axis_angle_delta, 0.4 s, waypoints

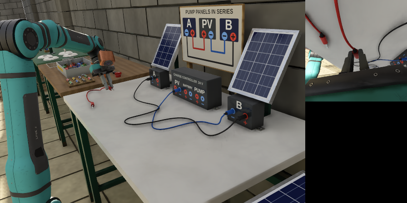R 505 379 78, 4 -53 -85, 100 9 -1, 15. Camera 116 -856 459, 42 84 -35, 87 -48 -10

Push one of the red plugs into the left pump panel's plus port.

position: 6.1 0.1 -0.2; rotation: 0.01 -0.02 1.00 28.4; gripper: 0.0
